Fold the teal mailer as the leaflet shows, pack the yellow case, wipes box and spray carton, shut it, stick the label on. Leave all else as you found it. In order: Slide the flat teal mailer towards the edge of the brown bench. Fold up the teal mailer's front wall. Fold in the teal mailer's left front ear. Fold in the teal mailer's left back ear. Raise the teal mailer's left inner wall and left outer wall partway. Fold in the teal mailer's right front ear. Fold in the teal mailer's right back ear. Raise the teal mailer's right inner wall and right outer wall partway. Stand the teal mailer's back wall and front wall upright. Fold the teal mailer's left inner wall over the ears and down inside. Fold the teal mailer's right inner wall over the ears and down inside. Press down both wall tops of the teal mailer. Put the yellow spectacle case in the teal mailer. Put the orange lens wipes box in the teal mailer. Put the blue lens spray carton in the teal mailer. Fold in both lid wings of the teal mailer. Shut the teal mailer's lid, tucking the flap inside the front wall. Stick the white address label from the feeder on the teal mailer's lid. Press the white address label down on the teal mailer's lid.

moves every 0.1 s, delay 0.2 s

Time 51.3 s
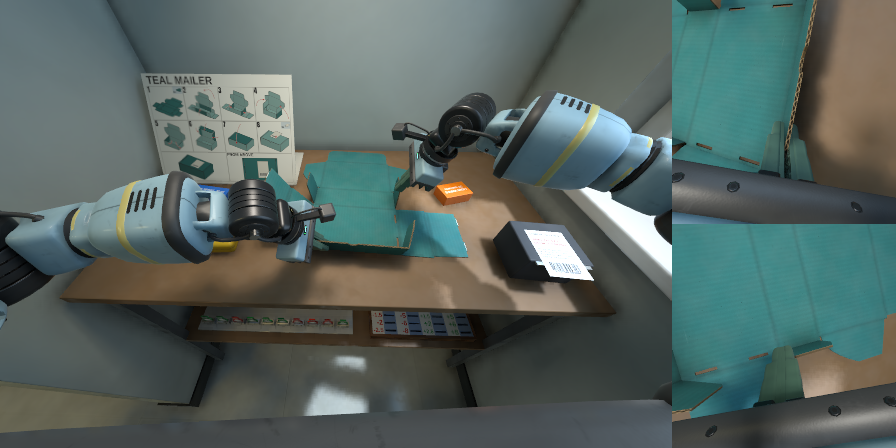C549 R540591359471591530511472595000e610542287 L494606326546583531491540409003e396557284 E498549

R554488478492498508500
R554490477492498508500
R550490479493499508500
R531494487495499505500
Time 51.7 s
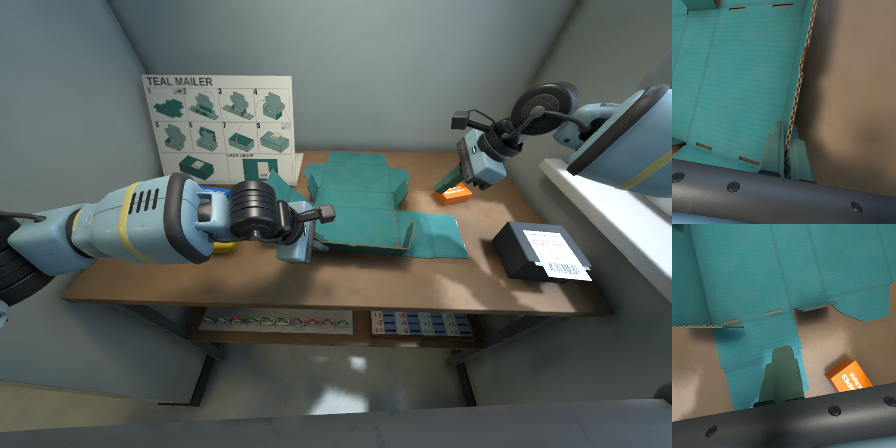C549 R561585349461590520512483598000e625542274 L494607326546583531491539409003e396558284 E498549

hold
R500500500
hold
R502501500 L499500500
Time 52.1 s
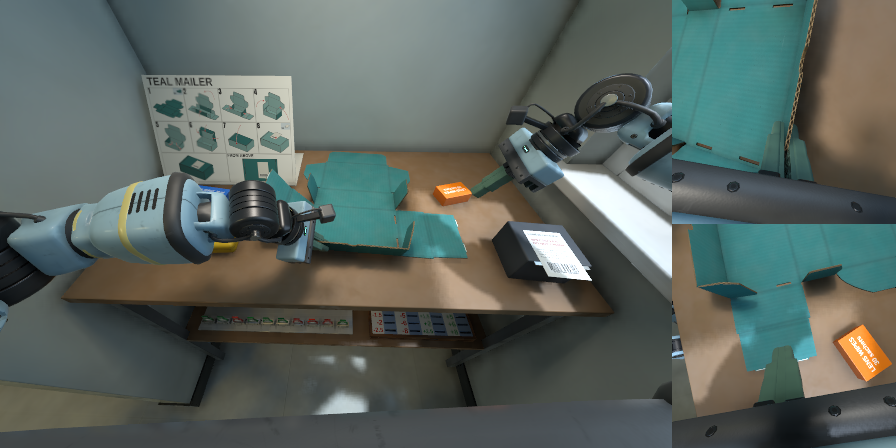C549 R575582343454588513511491599000e631543266 L494607326546583531491539409003e396558284 E498549

R510508501499500500500 L499498500500500500500
R519516502497499501500 L498495500499500497500
R523521502496499501500 L499493500499500495500
R521522502497499501500 L499493500500500495500
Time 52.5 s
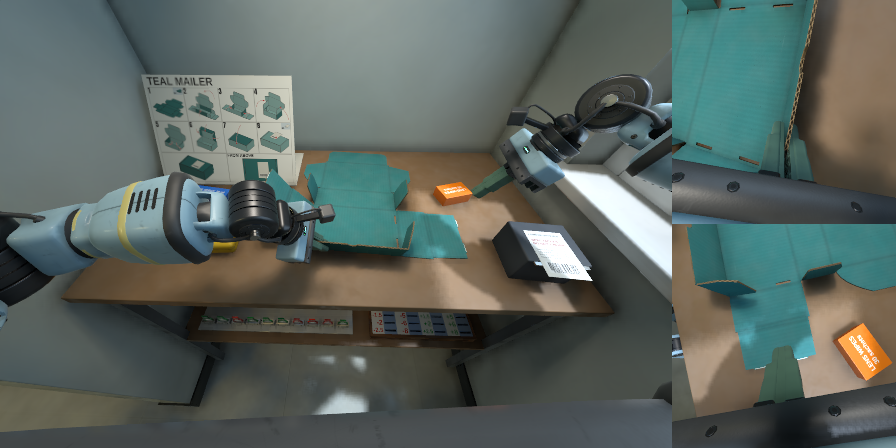C549 R577583344454588513511492599000e632544266 L494607326546583531491539409003e396558284 E498549

R515525500498500501500 L498493500500500495500
R509528499499500502500 L498493500499500494500
R504530499500500502500 L498493501499500494500
R499529499501500502500e501507499 L499493501500500495500
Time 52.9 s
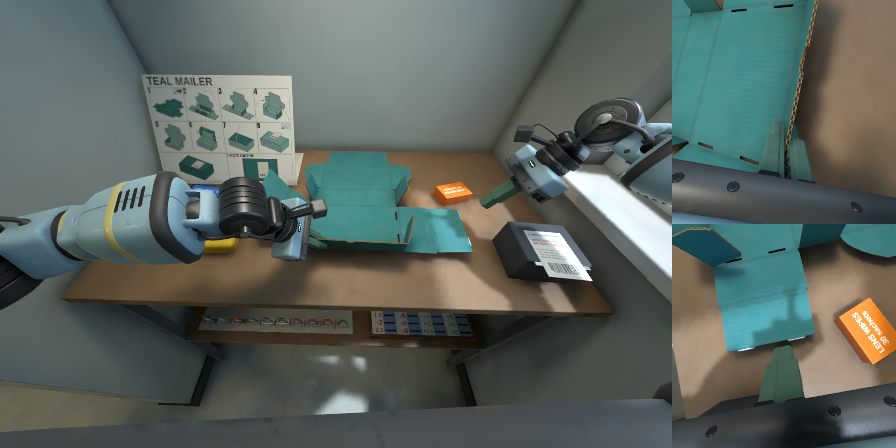C549 R585593344452588508510497599000e632547265 L493604326551580530493539408003e393558282 E498549

R487519500 L499495500500500496500
R476505502
R475487504
R481474504
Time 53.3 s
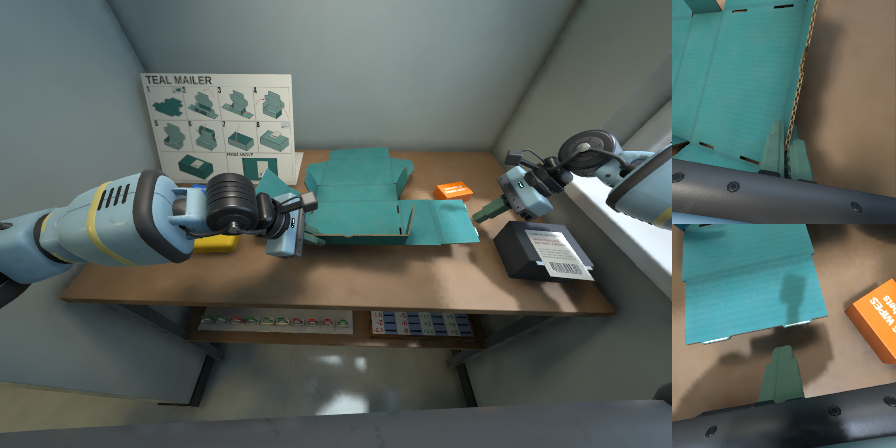C549 R584603344450586508510497599000e632550265 L493600326557577530496539408003e390558279 E498549

R481468504500500499500 L501500500
R477470503499499498500
R472475504499499497500
R469480505499500496500
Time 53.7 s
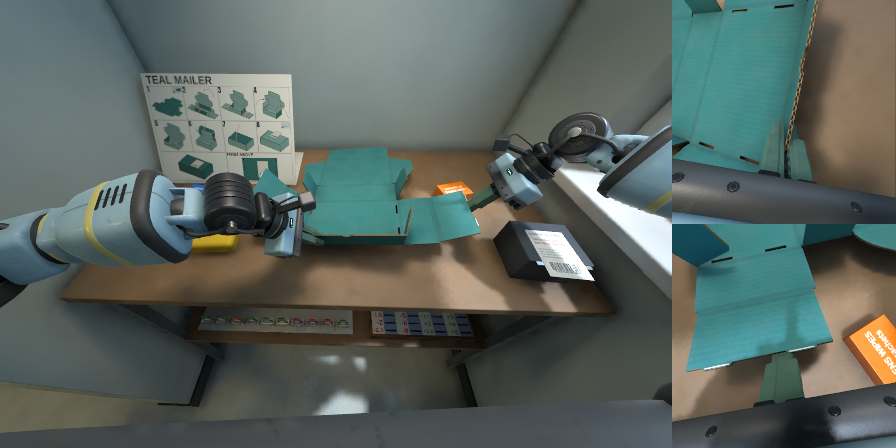C549 R575595345451587509510496599000e630547268 L492601326556577530496538408003e390558279 E498549

R466486505499500496500
R464491504500500496500e482490519
R462495503500500496500e481490518
R463497504500500496500
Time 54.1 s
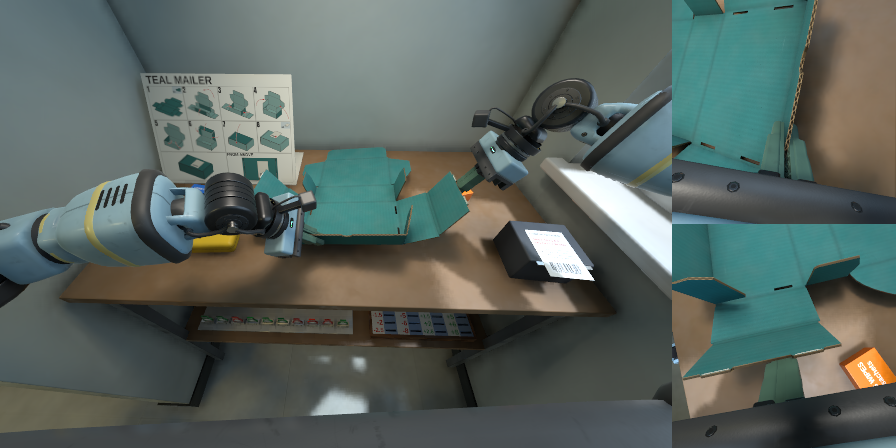C549 R563585347456589508510497599000e624543275 L492601326555578530496538408003e390558280 E498549

R464502504499500496500
R465509504499500496500
R466512504500500496500
R469513502500500495500
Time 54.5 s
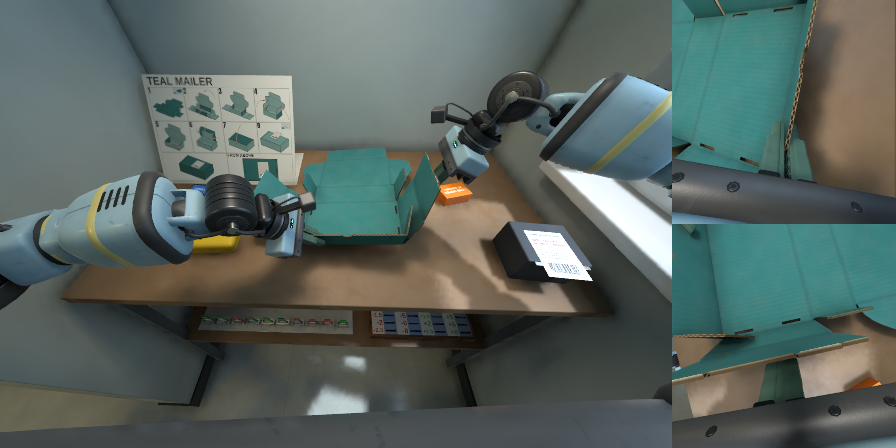C549 R547585349461592507510497599000e615541283 L492601326557576530496539408003e390559279 E498549

R481510501
R495502500
R516480496
R531459493499501501510 L501500500
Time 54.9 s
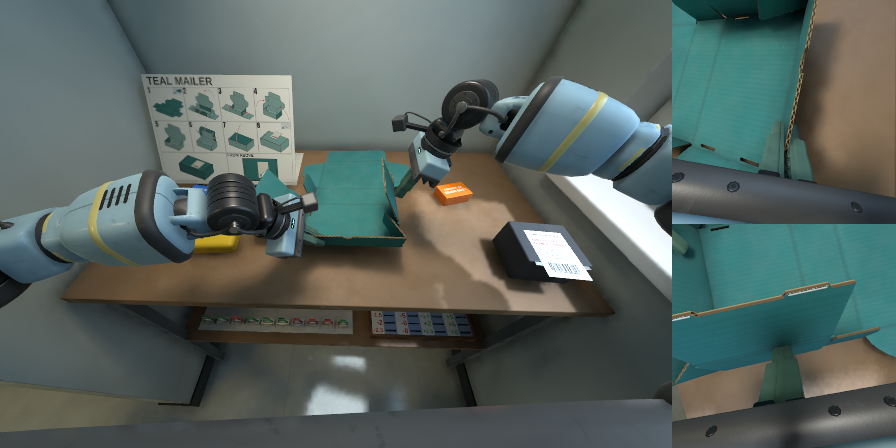C549 R535589350467594507510496599000e606541289 L492601326556578530495538408003e390558280 E498549

R535452494497504500506e517478487 L501503499500500502500
R529461495493509497510e507479493 L501505500500500504500
R521476498487517494500e493481501 L501507500500500505500
R513488500482524491507 L501507500501500505500
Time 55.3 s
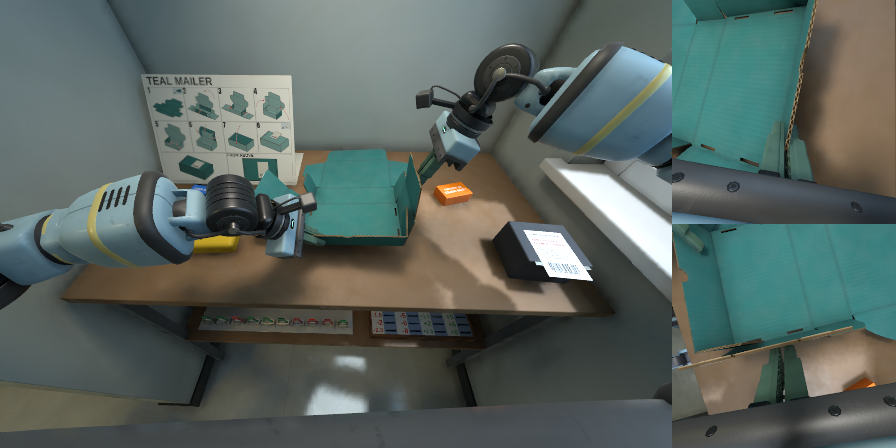C549 R545576348467594506512498599002e611535285 L493601326556577530495539408003e390558280 E498549

R508496500479528489500 L502508500501500505500
R507495500480528488505 L502505501501500505500
R506499499479528489500 L502507500500500505500
R504502498480528489505 L502506497500500505500
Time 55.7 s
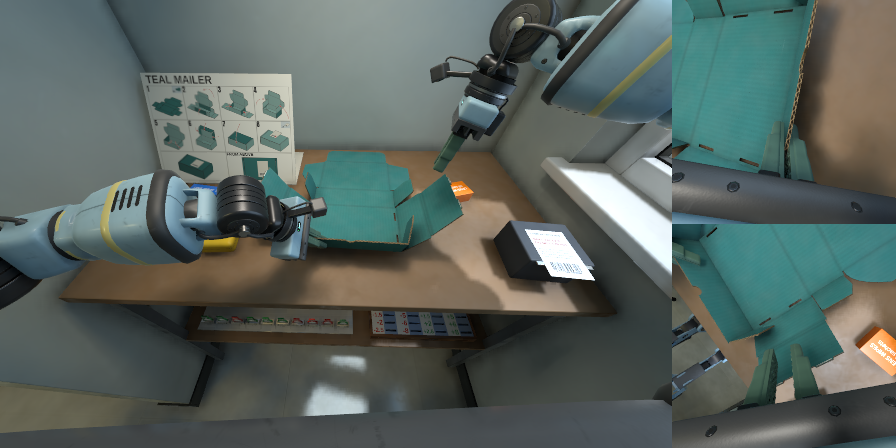C549 R552568347478597492544518588016e606528288 L494604326550581531492539408003e393558282 E498549

R502508497480528489500 L502504485
R500511495480528490504 L502504471
R499513494479528490500 L502503464e499498499
R498513494480527490504 L502502464499502503500
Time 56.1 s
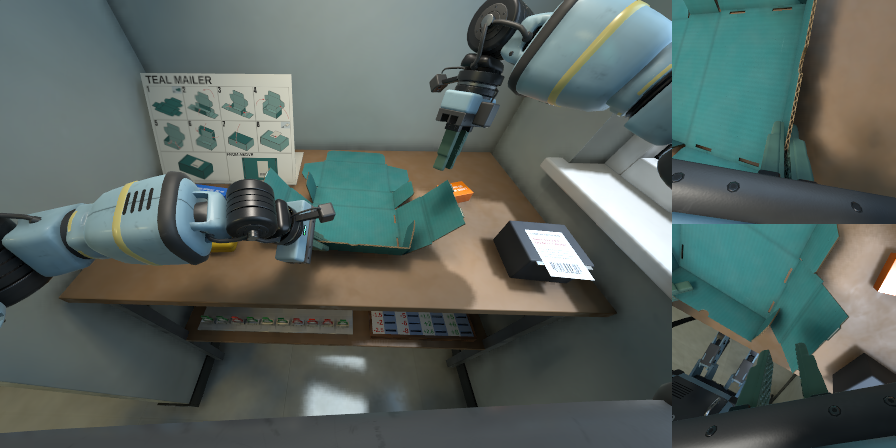C549 R554569346485594470579530554026e594527293 L495605323546583532492540409003e395558283 E498549

R497512495483524491500e479508507 L501502469e502498501
R498510496485520492500e481501505 L501503473e501502500
R498509497487517493500e480498504 L501502475
R499519499492511496500e487504502 L501502471
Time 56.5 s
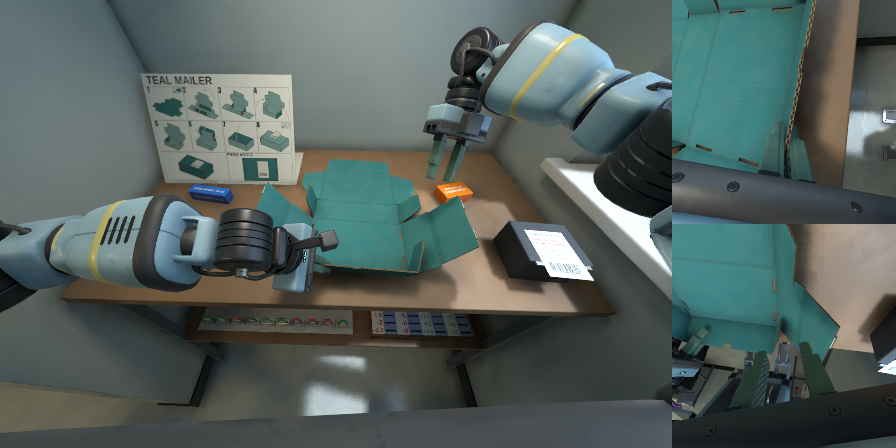C549 R553575344482584450596527510034e585532297 L496606310546583532491540409003e394558282 E498549

R500533500 L501502468
R500540500500501500500 L501502477
R500541500
R500526500
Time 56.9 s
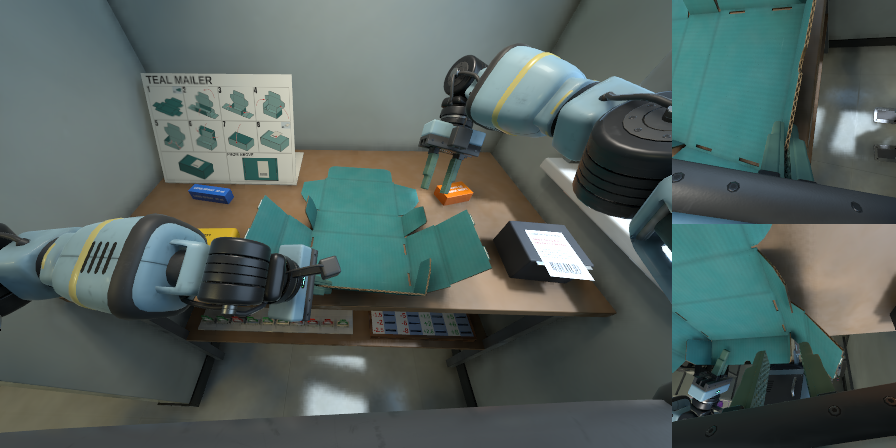C549 R552583343478579443597521490034e579534299 L496606298546583531491540409003e394560282 E498549

L500502499
hold
hold
R496511502500499500497
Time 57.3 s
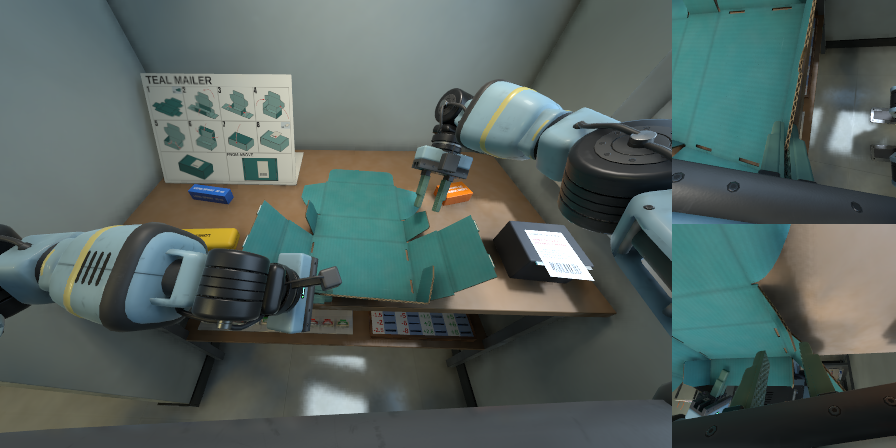C549 R552594343477579443597521490034e579540299 L497606296546583531491539409003e394561281 E498549

R490522504500499500495
R487527504499499500500
R487526504499499500470
R493516503500499500500
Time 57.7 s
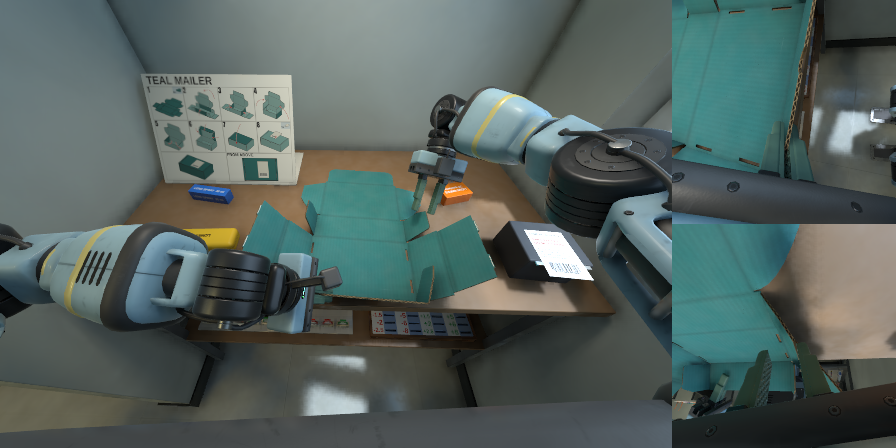C549 R551597344478579443597521491030e575543300 L497606296546583531491539409003e394561282 E498549

hold
hold
hold
R501501501
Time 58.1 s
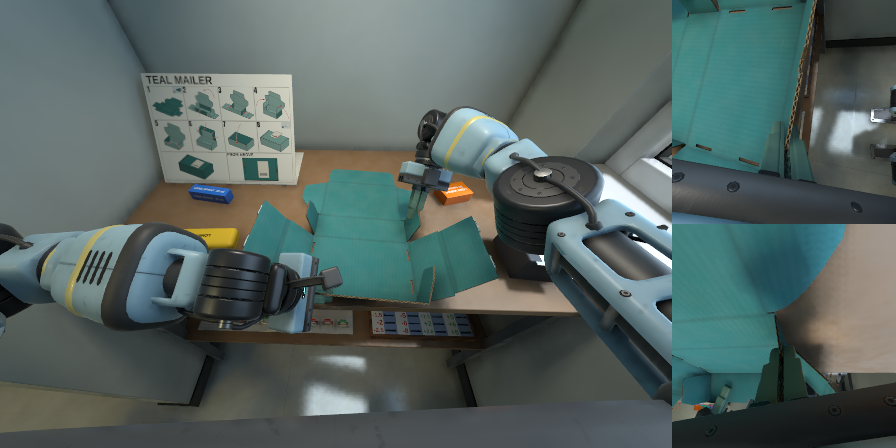C549 R547605345478579442597521492003e565552301 L497606296546583531491539409003e394561282 E498549

hold
hold
R501500501503500497500
R500499499506500496500
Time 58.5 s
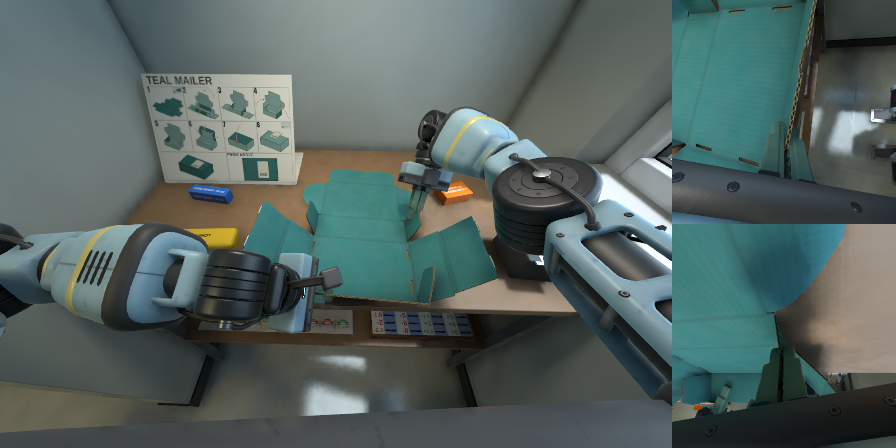C549 R547605345478579442597521492002e565552301 L497606296546583531491540409003e394561282 E498549

R500498498508501495500
R500497498508501495500
R499497498508500495500
R499497498509501494500
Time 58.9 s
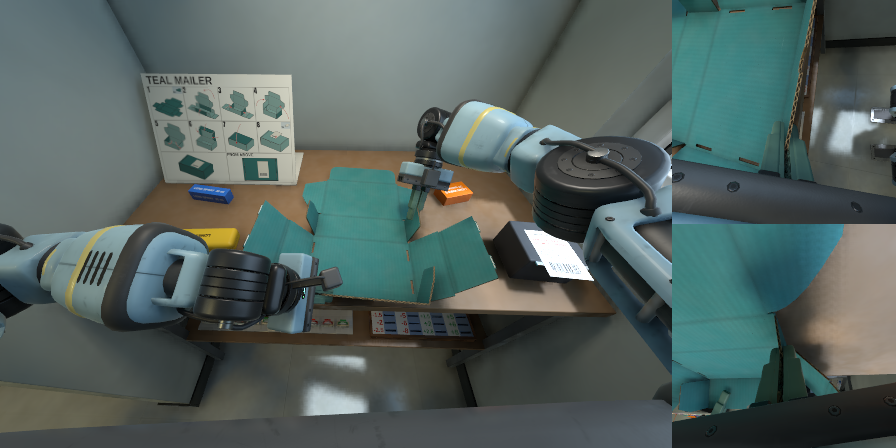C549 R546605345482583447598517493002e576544300 L497606296546583531491539409003e394561282 E498549

R498496498513502491500 L499501502
R497494498518502489500e520463490 L498501504e504497502
R496493500522503490500e519464488 L498501509e502495502
R496494505523503491500e518475489 L498501515
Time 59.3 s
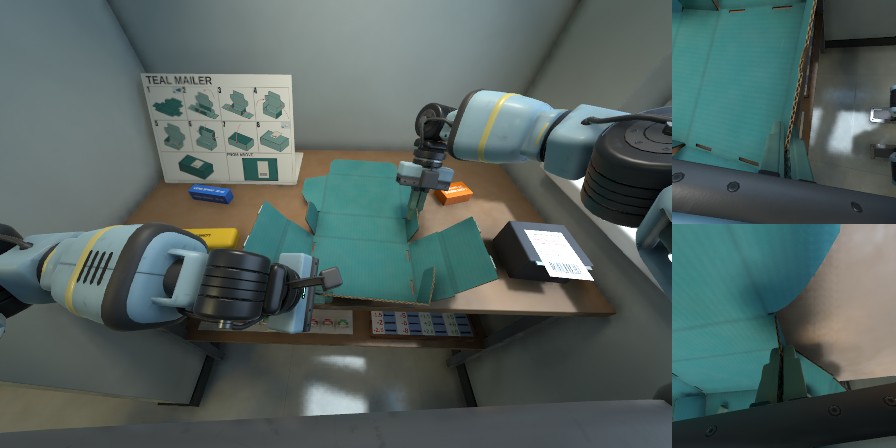C549 R546603343489591459599509493002e584534298 L497606296547583531490539408003e394561281 E498549

R496495511523502494500 L497501522501501502500
R496496516522501497500 L497501527
R496497519522500498500 L496501531
R496499520523500498500e508494495 L497501533
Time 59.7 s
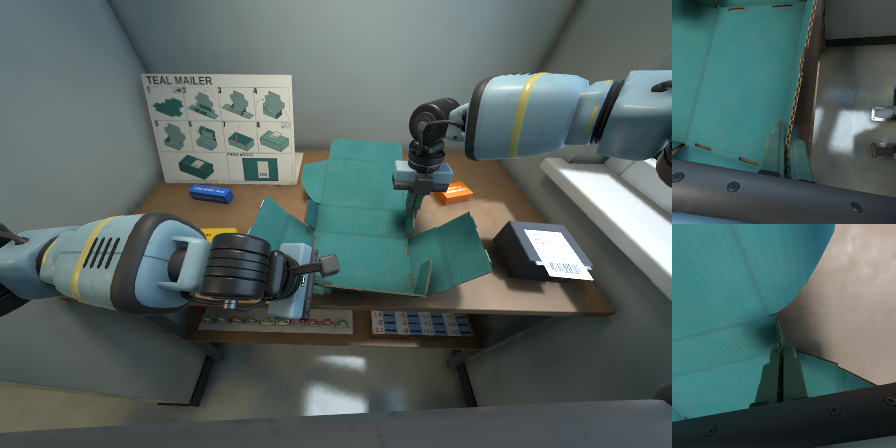C549 R544601345501600491599498489002e591523294 L496606301547583530489539408003e393560281 E498549

R496500520523500497500e509500496 L496501533501500502500
R497502518522500497500e509506498 L497501531
R497504513522500497500e507503498 L498501526501500502500
R498505507521499498500e507503498 L498501520
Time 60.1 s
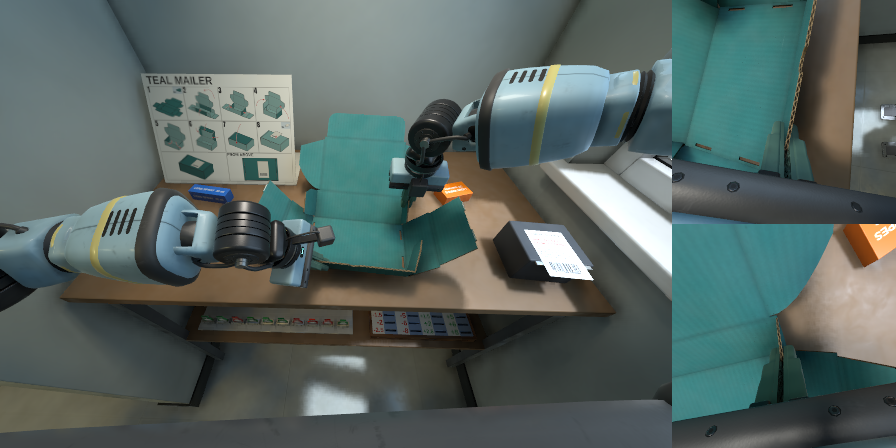C549 R543599353505597524599498487002e594519292 L494606315547583529488538408003e393558282 E498549

R498506503513499499500e505504499 L499501512
Re502506501
R500506501
hold
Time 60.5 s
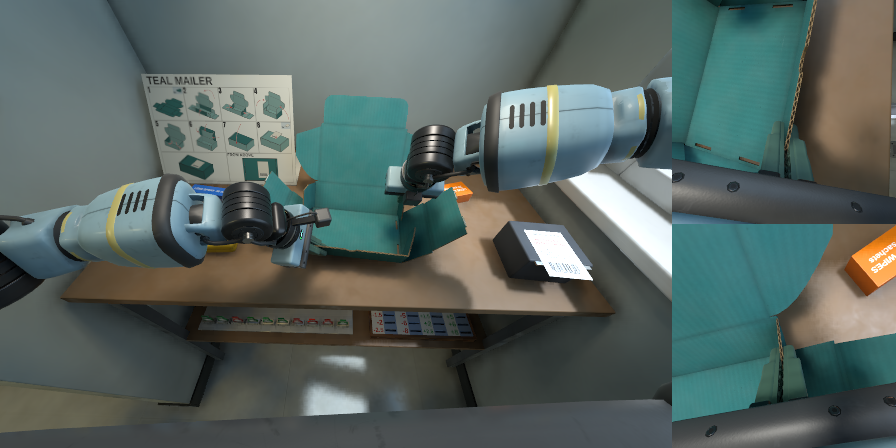C549 R541599357507587549599499487002e597520291 L493606323547584528488538408003e394557283 E498549

R500506501501499499500
R500506498505499499500 L501501503496500503500
R500507495510499498500e505508500 L501500504491500504500
R500508494513500498500e509515500 L501499505489500504500
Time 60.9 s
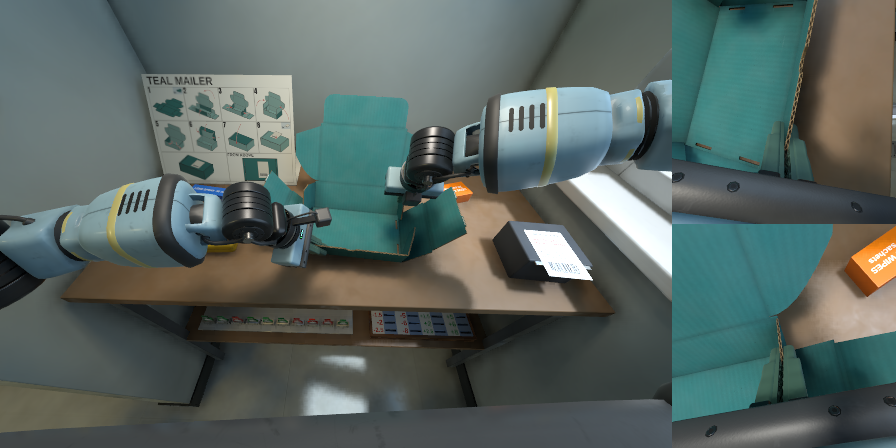C549 R541599357507586550599499487002e597520291 L493606323547583529488538408003e394557283 E498549

R500508494513500497500e505516502 L501500504489500504500
R500508494512499497500e502511502 L502500504489500504500
R500509495511499497500 L502500504489500504500
R500508496509500498500 L502500504489500504500
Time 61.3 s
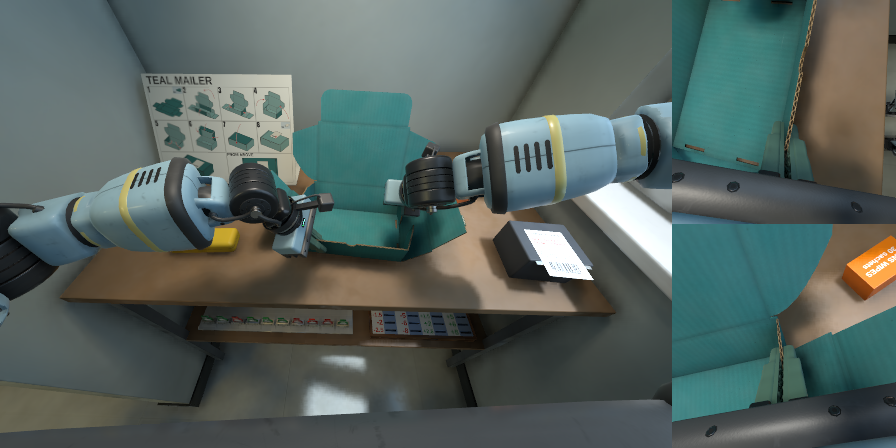C549 R541599354509575566599499487002e599524291 L493606324545588515487523404003e398556285 E498549

R501508498505500498500 L502500504489501503500
R501508499503499498500 L502500504488501503500
R501508499504499498500 L502500503489501503500
R501508499504500498500 L502500502493501502500
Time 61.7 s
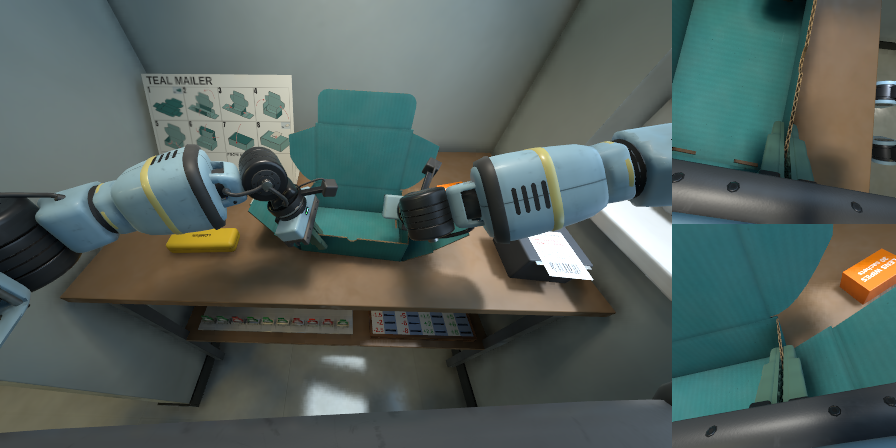C549 R540600352511564576599500487002e599527291 L494605326542591500487506401003e403555288 E498549

R500507499503500498500 L502500500498501502521
R500507499
L501501500499501502500
R502506500500500499500
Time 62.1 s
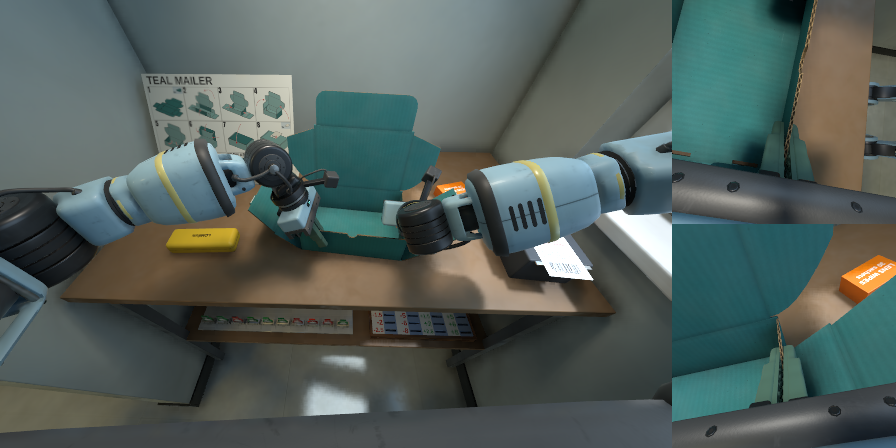C549 R540600351511557581599499487002e599529292 L494605327541591491487496401010e407555289 E498549

L497496501
L487475502
L476455503501502501496
L470459500508511502500
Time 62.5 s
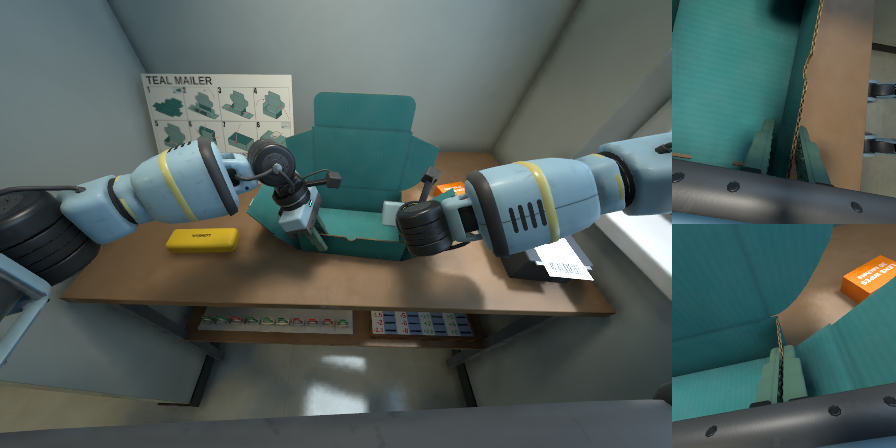C549 R540600351511557581599499487002e599529292 L494605327540591490486495401024e407555290 E498549

L469475494515522504495e475480489
L469486491519528505500
L468489490520529505495
L468493492521529506500
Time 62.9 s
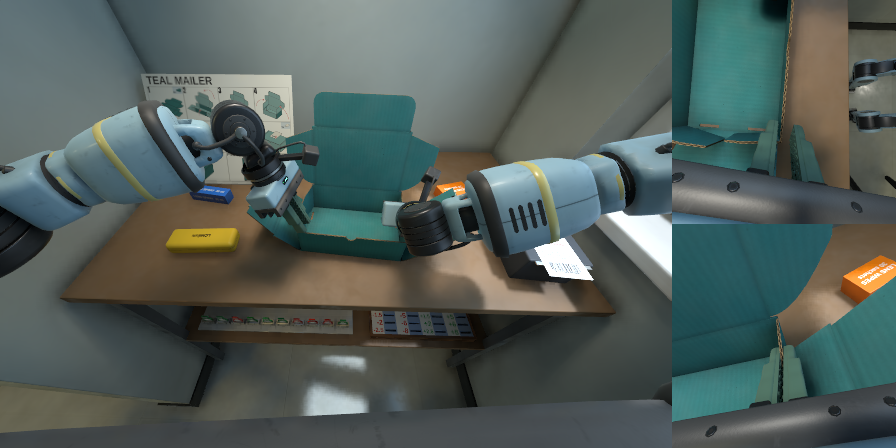C549 R540600351511557581599499487002e599529292 L482589326535593495470506405016e398546286 E498549

L467496496521530505500
L464500503519531502500
L461505510517532500496
L459510516516533499500
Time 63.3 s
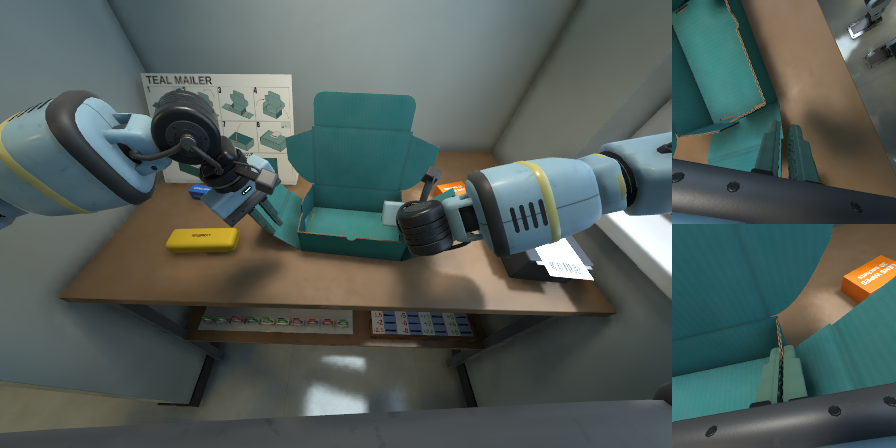C549 R540600351511557581599499488002e599529292 L470586322529595509436526427011e386543278 E498549

L458513520515533499495e477509474
L459514522515533498500
L462513521515531498500
L475509513510520499500
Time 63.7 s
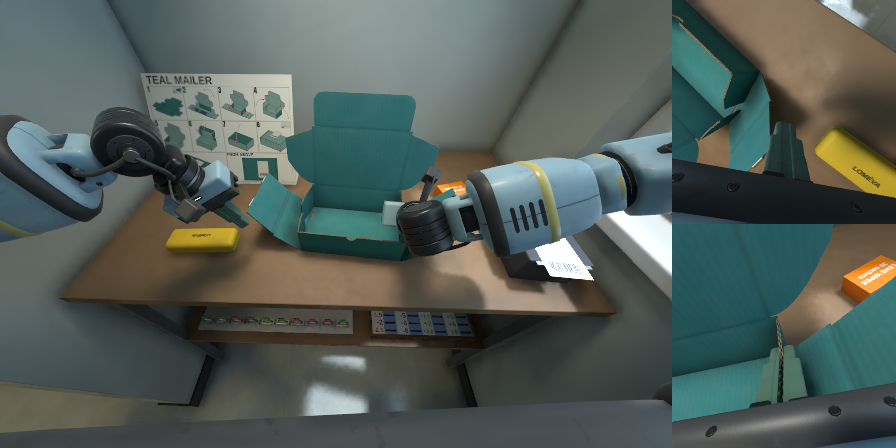C549 R540600351510557581599499488002e599529292 L451589329537591519411540479000e374548266 E498549

L491503505504508500500
L500500501
hold
hold
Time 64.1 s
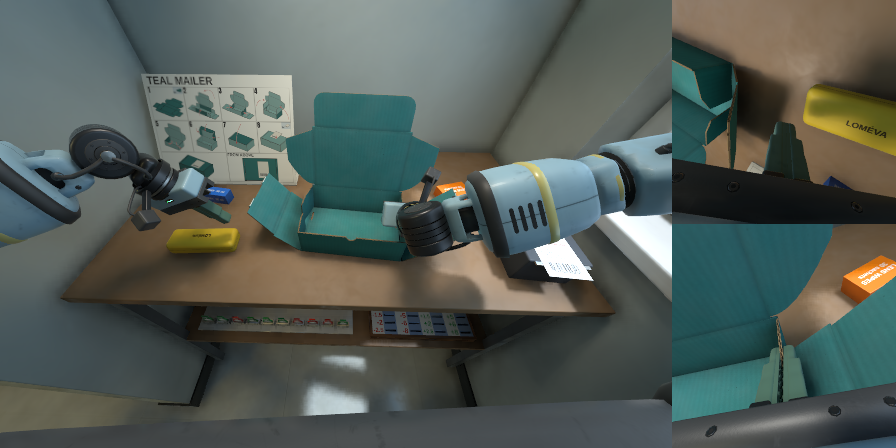C549 R540600351510557581599499488002e599529292 L440593334544587520410543513000e370551261 E498549

hold
L509508521500500498500
L517515542499500495500
L520520551499499494500
L520518548500499495500
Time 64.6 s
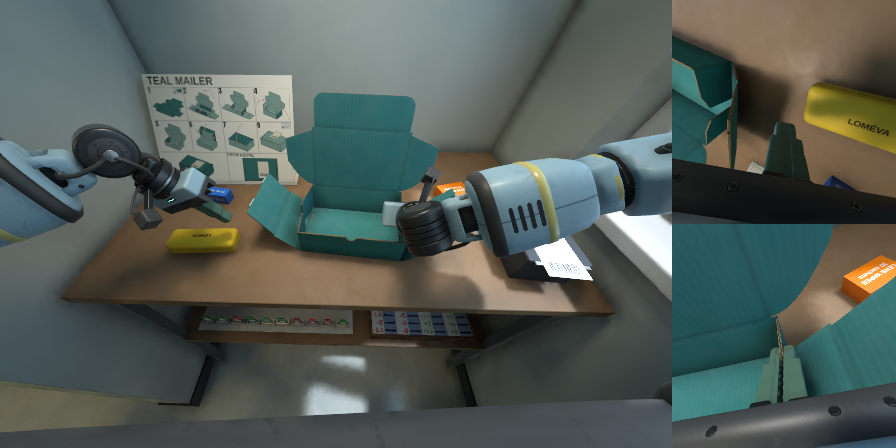C549 R540600351510558581599499488002e599529292 L441594338545587520411543513000e372552264 E498549

L525511529500499497500e528505525
L531503509500499499510e517499514
L532495498501499500507
L531491496501500500518
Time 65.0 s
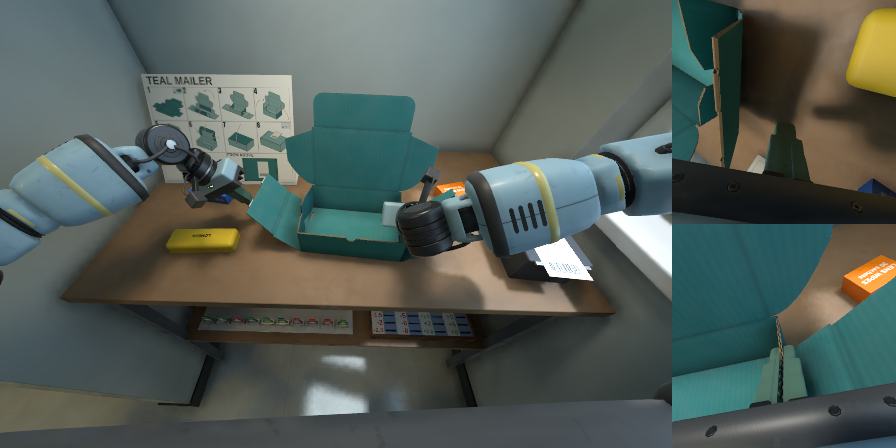C549 R540600351510558581599499488002e599529292 L451600355551584519414550511000e386556277 E498549

L529487497500500503500
L526483498501500505524
L525480498505498506500
L524481498509496506500
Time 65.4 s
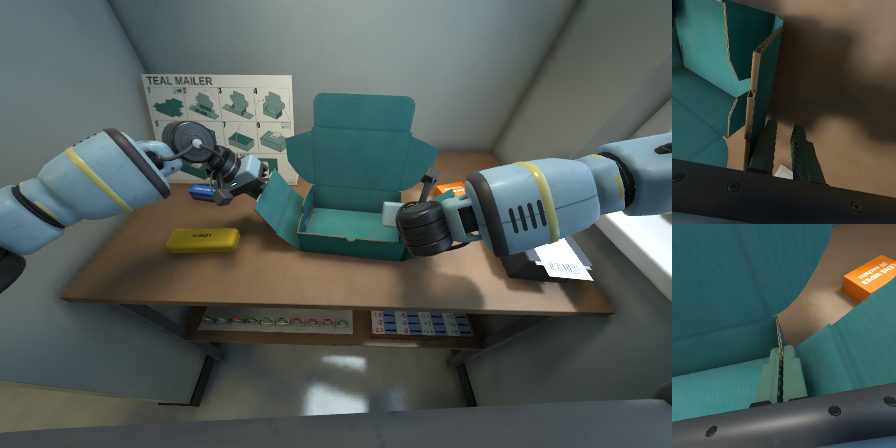C549 R540600351510558581599499488002e599529292 L464597354550584520413549511018e391554281 E498549

L525486497508496505500
L526494497506498503507
L523502498505498501500
L519508498505498501510
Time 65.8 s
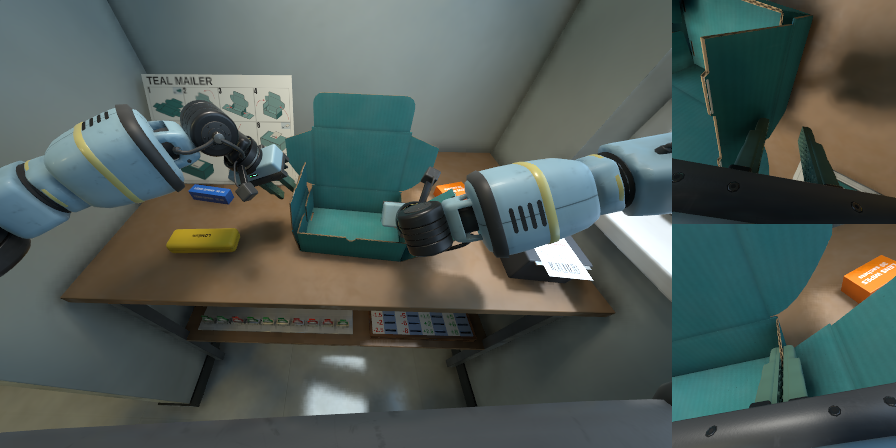C549 R540600351510558581599499488002e599529292 L474589353541586530409540512035e395549284 E498549

L516512498505498501500
L515516498506498500505e504504502
L513519499506498501500
L510519499506499504500
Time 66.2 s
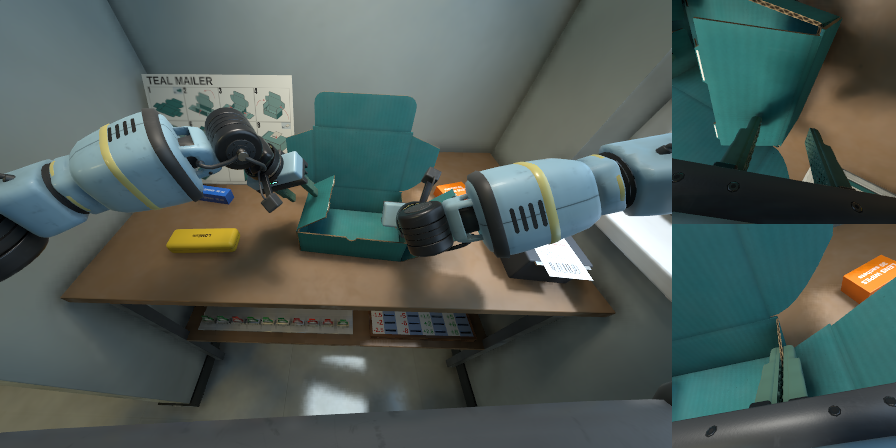C549 R540600351510558581599499488002e599529292 L482591352538584538408537511051e398549286 E498549

L507519499504499507500
L504520499502500511500
L502519500502500513500
L499519501502500515493
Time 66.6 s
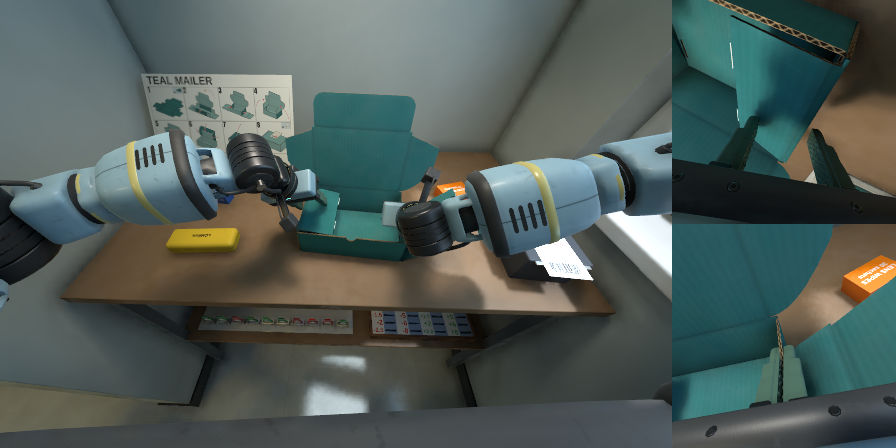C549 R540600351510557581599499488002e599529292 L486597351534582546406533512056e401551288 E498549

L497518501501500516500
L496516501501500516490
L495513502501500511500
L496510501500500506489
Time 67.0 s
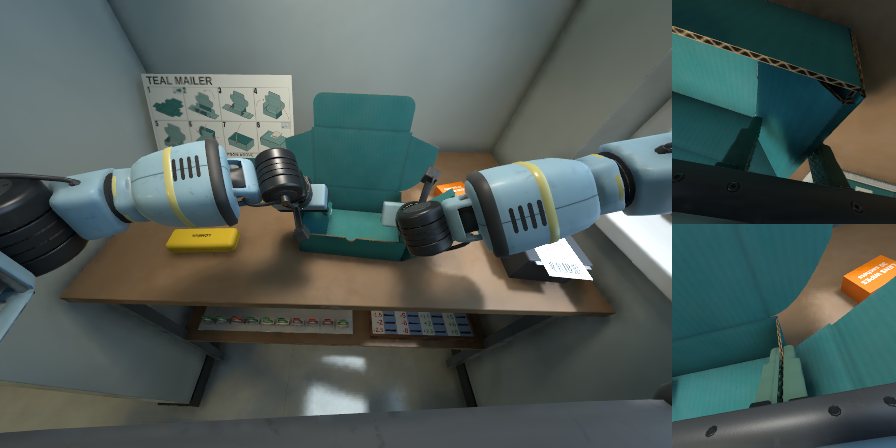C549 R540600351511557581599499488002e599529292 L487604351516586549401511513049e409550291 E498549

L494506501
L496503501499500501490
L495501501
L496500501499500501490
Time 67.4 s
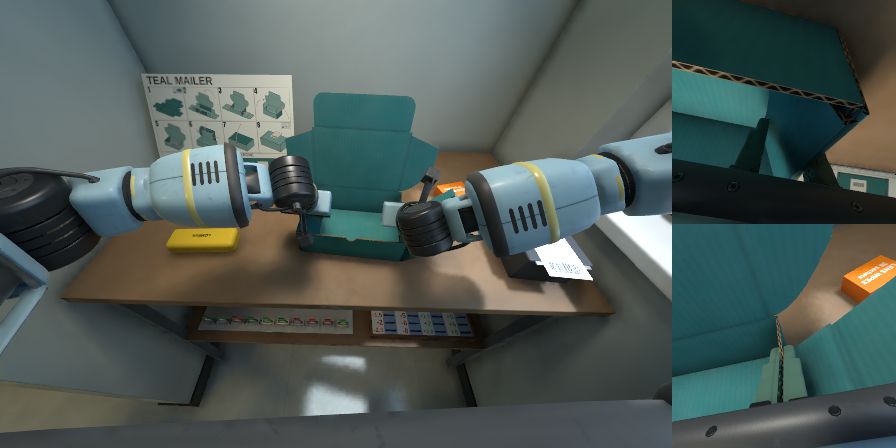C549 R540600351510557581599499488002e599529292 L486607351507586551401500513034e412549292 E498549

L495499501499500501490
L496498501499500501490
hold
hold
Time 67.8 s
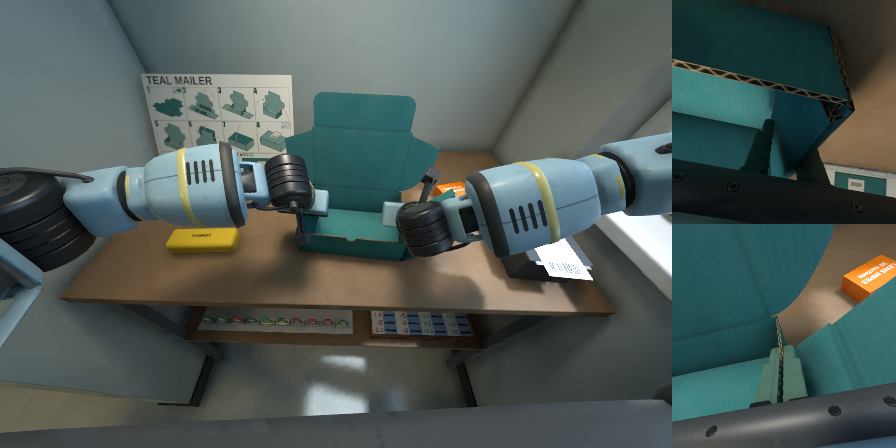C549 R540600351510558581599500488002e599529292 L484606351507586550401501513023e411549292 E498549

L499501501500500501491
L499501501500500501491
L500500500500500501492
L501500500500500501493
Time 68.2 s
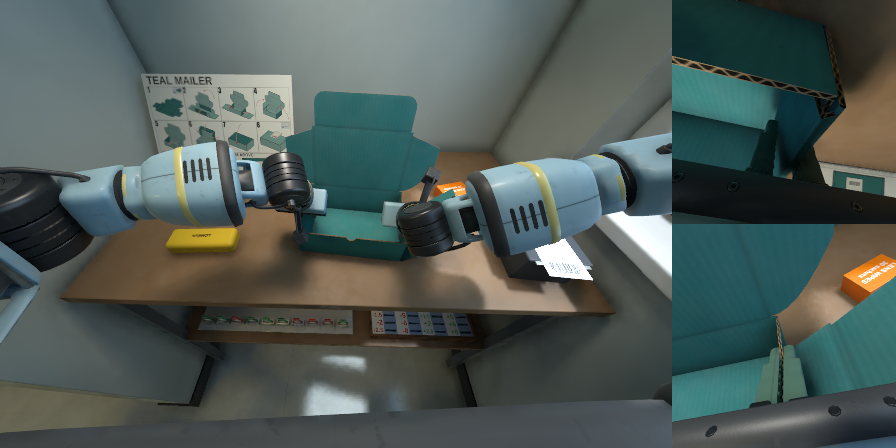C549 R540600351510558581599500488002e599529292 L483606351507586550401500513016e410548291 E498549

L502500500500500500494
L502500500500500500494
L503500500500500500495
R502505502501501499518 L503500500500500500495
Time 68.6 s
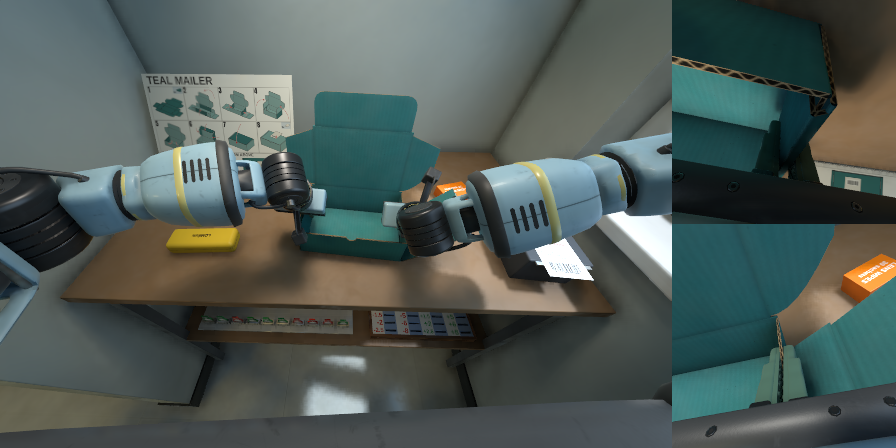C549 R540600351510558581599500488002e599529292 L483606351507586550401500513010e410548291 E498549

hold
hold
hold
R503501500501501498500
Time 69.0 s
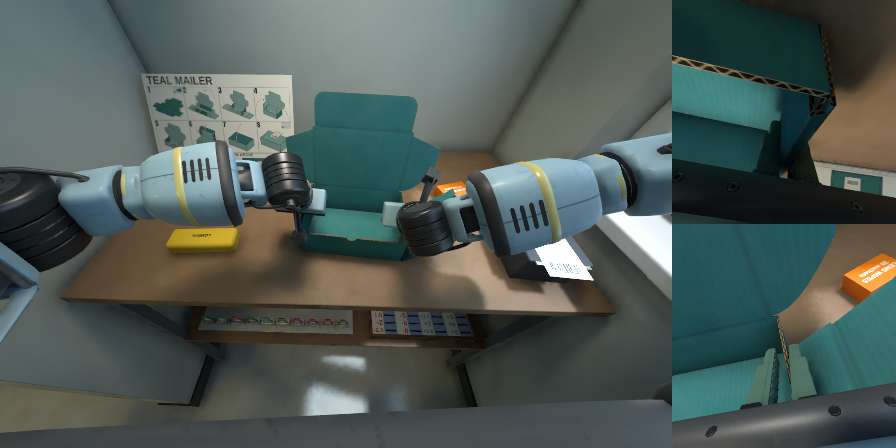C549 R540600351510558581599500488013e599529292 L483606351506586550401500512009e410548291 E498549

R504480491500499497500e505485494
R504458483499494495497e515468484
R507456481496481489500e526462473
R510470484491468482497e531465466
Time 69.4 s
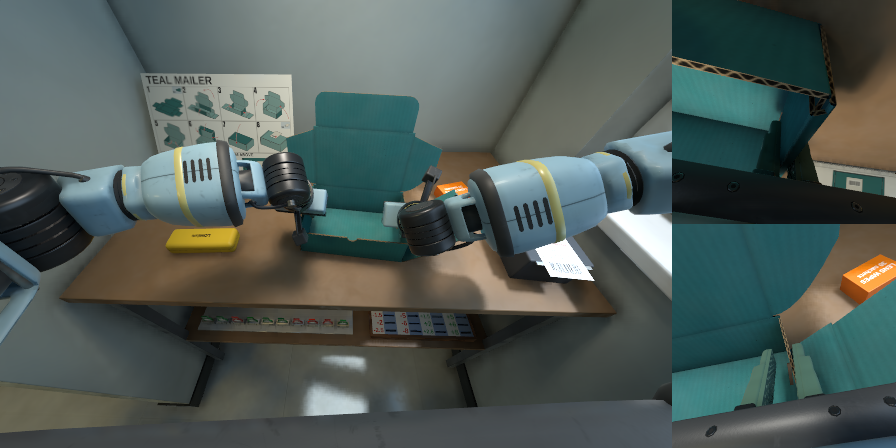C549 R540597349510559580599498489020e600526290 L483606351507586550401500513009e410548291 E498549

R511480487489465480500e529469465
R511484488490467482500e522472467
R511485489491469483497e515474470
R510487490492473485500e509475474
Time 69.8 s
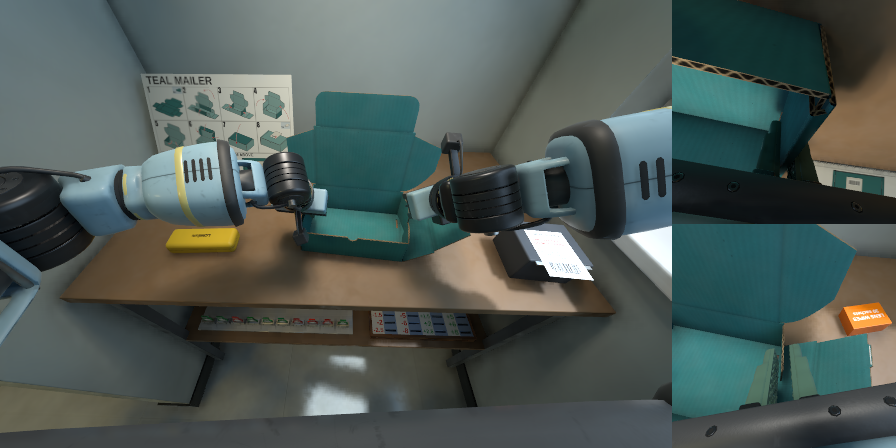C549 R544583342494567574593477529014e612511277 L483606351506586550401500513009e410548291 E498549

R510490491493476487500e505482480
R510491492493477487500e510494484
R511492492494476487500e516510489
R512494492495474486500e523522491
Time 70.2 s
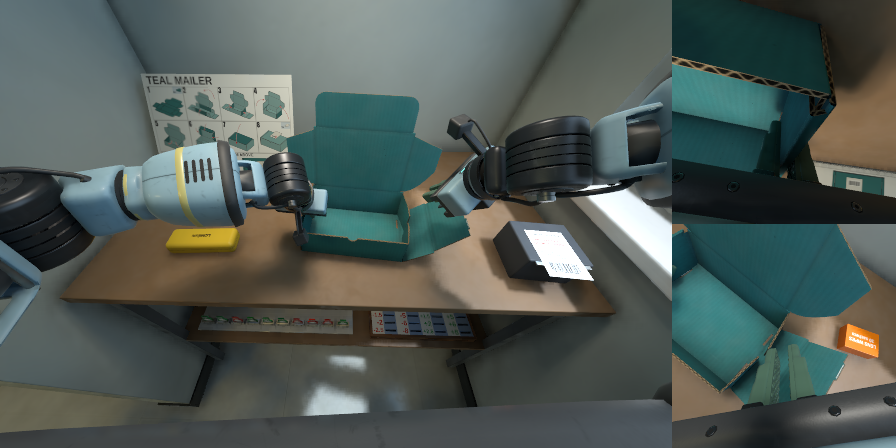C549 R548577337482577561567464565011e617501266 L483606351506586550401500512009e410548291 E498549

R515496493496471486503e523528493
R517499494498469486496e522531493
R520502496502466487500e524538491 L500500500
R522506497505463488500e524543489
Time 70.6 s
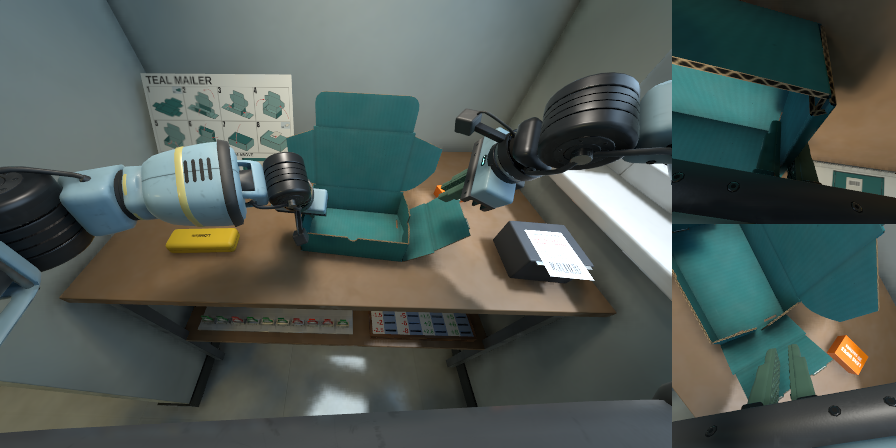C549 R554574334478585547530460587014e625509262 L483606351506586550401500513009e410548291 E498549

R524509498507461489500e520539487
R525512499507461489500e514529488
R524514500507461489495e510518489
R522520502509460490500
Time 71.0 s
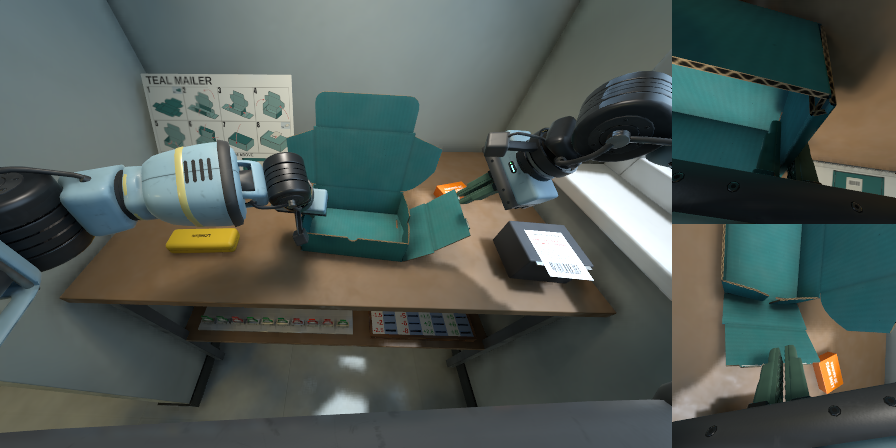C549 R562576333472588540482455587004e634525258 L483606351506586550401500513009e410548291 E498549

R519526504511459491500
R512539508514462493500
R504551513517465496500
R492542512514475499500
